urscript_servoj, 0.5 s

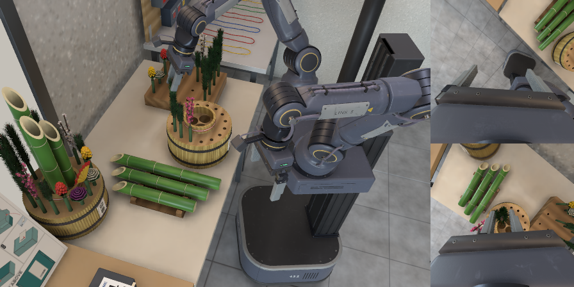R joints -11 32 26 83 -39 65 25, 529 -34 356, 30 10 -95, 34 -94 1, 30. L joints -23 -15 -31 95 -28 93 5, 296 404 432, 3 1 -100, 26 -97 0, 110. Torso joints 526. Base. Camera 465 936 1142, -6 -67 -74, -100 5 3
servoj([-0.1886, 0.5602, 0.4544, 1.4565, -0.6728, 1.1280, 0.4440]) # right
rq_move(186) # right
servoj([-0.4075, -0.2580, -0.5459, 1.6570, -0.4848, 1.6149, 0.0813]) # left
rq_move(0) # left
set_torso([0.526])
set_base([0.000, 0.000, 0.0000])

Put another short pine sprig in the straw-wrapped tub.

servoj([-0.1859, 0.5561, 0.4587, 1.4523, -0.6627, 1.1359, 0.4382]) # right
rq_move(144) # right
set_base([0.000, 0.000, 0.0001])
